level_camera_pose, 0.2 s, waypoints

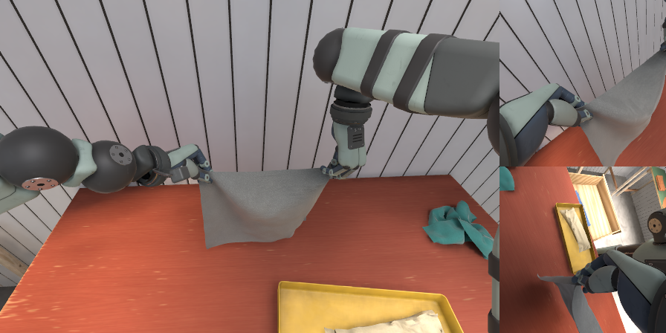R 173 333 369, -21 90 39, 31 44 -84, 0, tips 11 44 101, 18 37 104, 3 45 106, -11 38 102. L -84 346 348, 49 87 10, -11 17 -98, 0, tips 12 -37 104, 18 -42 105, 3 -39 106, -11 -38 102. Base. Head -3 42. Camera 1542, 0 67 74, 100 0 0
R543583342479590539531544416000t500500500i500500500m500500500r500500500 L479587337549587510489517402000t500500500i500500500m500500500r500500500 B500500500 E500500

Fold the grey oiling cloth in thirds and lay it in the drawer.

R544583342481589540524544413000t507528479i497480487m501486492r500501500 L478583338544589510487518403000t507462473i496524486m501514491
